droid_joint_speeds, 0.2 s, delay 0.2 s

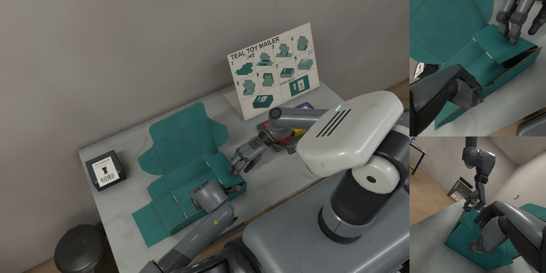R joints 30 57 -53 95 131 -49 -91, 458 -94 89, -1 48 -88, -4 88 48, 46, tips 17 15 124, 26 79 125, 6 77 124, -13 40 67. L joints 21 43 -68 120 9 -79 79, 407 73 62, -20 0 -98, -98 -2 20, 0, tips 16 -39 124, 24 -54 124, 6 -54 125, -13 -53 120. Torso joints 749. Base. Camera -31 251 1074, 56 -25 -79, -48 -87 -7

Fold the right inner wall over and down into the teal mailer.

[-0.02, 0.02, 0.02, -0.01, 0.02, -0.03, -0.03, 0.49, 0.000, 0.000, 0.000, 0.000, 0.000, 0.000, 0.000, 0.005, 0.001, 0.000, 0.000, 0.000, 0.00, 0.00, 0.00, 0.00, 0.00, -0.01, 0.00, 1.00, 0.006, -0.003, 0.001, 0.000, 0.000, 0.000, 0.000, 0.000, 0.000, 0.000, 0.006, -0.003, 0.000, 0.000, 0.000, 0.00]
